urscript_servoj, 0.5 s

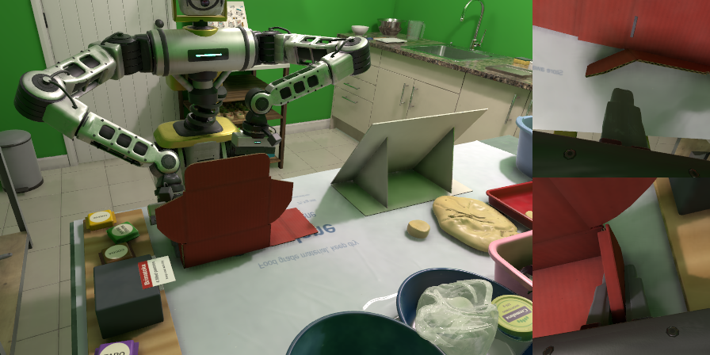R joints 84 44 -124 112 -153 56 -79, 473 -191 24, 58 -1 -82, -2 -100 0, 9. L joints 96 26 -113 122 -103 63 -82, 332 37 105, 9 -14 -99, -3 -99 14, 0. Torso joints 417. Base. Camera 1172 -316 606, -79 38 -48, 42 91 3
servoj([1.4699, 0.7599, -2.1634, 1.9480, -2.6700, 0.9785, -1.3825]) # right
rq_move(234) # right
servoj([1.6712, 0.4588, -1.9693, 2.1371, -1.8003, 1.0938, -1.4368]) # left
rq_move(255) # left
set_torso([0.417])
set_base([0.000, 0.000, 0.0000])

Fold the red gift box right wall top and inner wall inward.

servoj([1.4677, 0.7579, -2.1630, 1.9473, -2.6744, 0.9817, -1.3793]) # right
rq_move(245) # right
servoj([1.5486, 0.4736, -2.0608, 2.0225, -1.9295, 0.9981, -1.5012]) # left
set_base([0.000, 0.000, -0.0002])
